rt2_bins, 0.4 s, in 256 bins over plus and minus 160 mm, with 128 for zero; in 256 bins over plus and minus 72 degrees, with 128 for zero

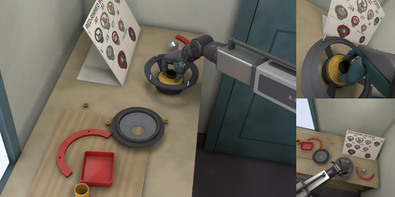R 677 -324 65, 0 0 -100, 90 -43 0, 42, tips 15 16 122, 24 73 123, 7 74 123, -8 29 72, -17 31 63. Base. Camera 383 818 1059, 23 -68 -70, -92 -37 7

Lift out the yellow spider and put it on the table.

0 128 128 138 128 128 128 180 128 128 128 128 128 128 128 128 128 128 127 124 128 128 126 128 128 128
